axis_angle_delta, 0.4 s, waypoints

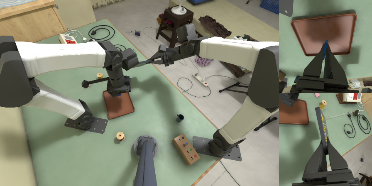R 349 52 169, 5 82 -56, 71 37 60, 7. L 199 195 70, -2 -7 -100, 98 20 -3, 7. Camera -85 11 595, 51 10 -85, 19 -98 0

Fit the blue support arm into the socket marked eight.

right position: -3.1 -0.9 0.4; rotation: -0.20 0.93 0.32 9.0; gripper: 0.0
left position: 1.3 0.5 3.1; rotation: -0.45 0.16 0.88 35.0; gripper: 0.0
